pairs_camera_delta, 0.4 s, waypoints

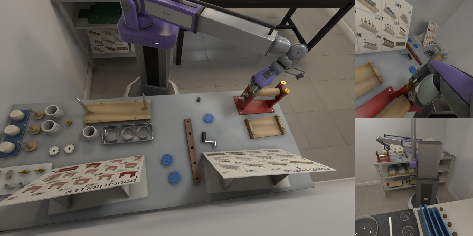R 391 -128 836, -7 43 90, -86 42 -27, 16, tips 10 30 121, 24 61 122, 5 60 122, -8 29 64, -17 31 57. Base. Camera 1705, 7 -43 -90

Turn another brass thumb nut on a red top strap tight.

position x=+1 y=+4 z=-2 rotation rx=+0.4 ry=-2.6 rz=-5.3 grip=+1 thumb thumb_x=-1 thumb_y=+0 thumb_z=+0 index index_x=+0 index_y=+0 index_z=+0 middle middle_x=+0 middle_y=+1 middle_z=+0 ring ring_x=-1 ring_y=+0 ring_z=+0 little little_x=-1 little_y=+0 little_z=+0 | base forward=+0 left=+0 turn_left=+0.0
